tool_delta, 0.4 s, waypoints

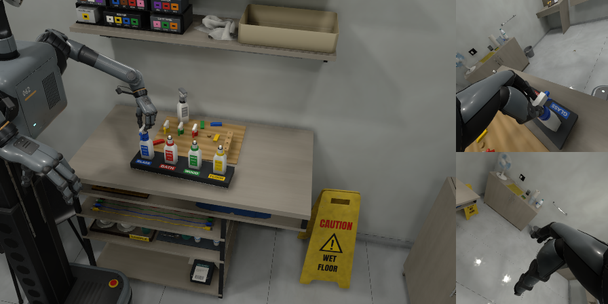R -368 602 646, 0 100 0, 99 0 -16, 96, tips 17 -13 122, 29 106 123, 6 107 125, -18 107 121. L -341 1016 1501, -11 99 -12, -74 0 67, 12, tips 25 -28 124, 25 -62 125, 6 -51 123, -14 -43 56. Base. Camera 2051, 2 61 79, 100 -4 0

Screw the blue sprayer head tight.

R500500500 L501499494505500469529t493511500i501487499m500476501r500503508 B500500500
